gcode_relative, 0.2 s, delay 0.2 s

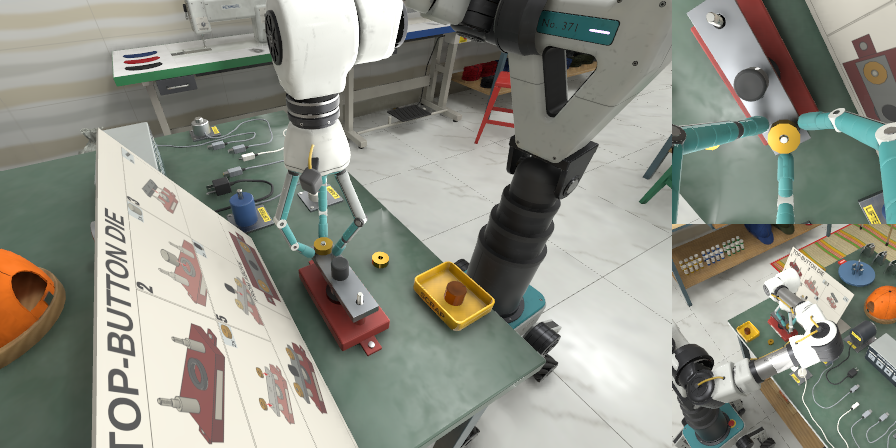R 539 -28 79, 0 0 -100, 46 -89 0, 32, tips 0 -22 199, 21 9 199, -18 13 199. Base. Camera 712 308 444, -38 -65 -65, -85 52 -2

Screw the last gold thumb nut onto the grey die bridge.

G91 G1 X-1.4 Y0.4 Z15.3 A0.1 B-0.2 C18.4 S40.7
M100 (thumb) 0.0 -1.9 0.0
M100 (index) 1.0 0.9 0.0
M100 (middle) -1.5 0.3 0.0
